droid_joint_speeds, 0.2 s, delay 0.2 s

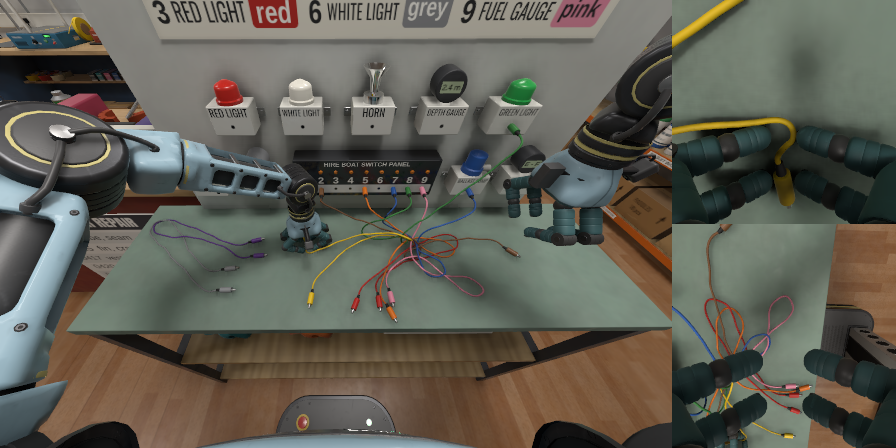R joints 130 76 -105 118 -70 107 41, 375 -319 220, -1 0 -100, -100 -4 1, 25, tips 19 -21 109, 19 21 109, -19 21 109, -19 -20 109. L joints 111 14 -133 85 -63 57 160, 501 78 -8, 0 0 -100, -25 97 0, 16, tips 19 16 109, 19 -16 109, -19 -16 109, -19 16 109. Torso joints 645. Base. Head 0 48. Camera 132 -2 503, 67 0 -75, 0 -100 0

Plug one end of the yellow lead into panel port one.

[0.00, 0.00, 0.00, 0.00, 0.00, 0.00, 0.00, 0.77, 0.000, 0.000, 0.000, 0.000, 0.000, 0.000, 0.000, 0.000, 0.000, 0.000, 0.000, 0.000, 0.00, 0.00, 0.00, -0.01, 0.00, 0.00, 0.00, 0.98, 0.000, -0.015, -0.001, 0.000, 0.017, 0.001, 0.000, -0.019, 0.001, 0.000, 0.014, 0.001, 0.000, 0.000, 0.000, 0.00, 0.00, 0.00]
